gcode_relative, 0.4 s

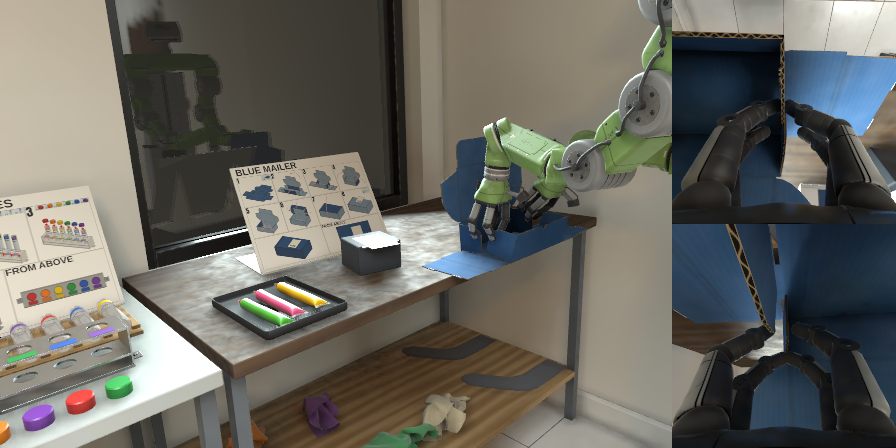R 585 -226 73, 63 -4 -77, 7 100 0, 17, tips 19 -17 146, 18 16 147, -18 7 144, -18 -2 143. L 551 18 65, 14 0 -99, 1 100 0, 0, tips 18 6 144, 18 -9 147, -18 -25 147, -18 25 147. Base. Camera -193 1085 426, 77 -59 -24, -62 -78 -7

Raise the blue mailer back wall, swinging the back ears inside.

T1 G91 G1 X-4.4 Y0.0 Z-2.3 A0.3 B-2.9 C0.0 S17.0
T1 M100 (middle) 0.0 -5.2 -2.0
T1 M100 (ring) 0.0 -2.0 0.9
T2 G91 G1 X6.5 Y0.1 Z-8.0 A0.0 B0.0 C0.0 S0.5
T2 M100 (thumb) 0.0 -4.6 0.3
T2 M100 (index) 0.0 1.4 -0.7
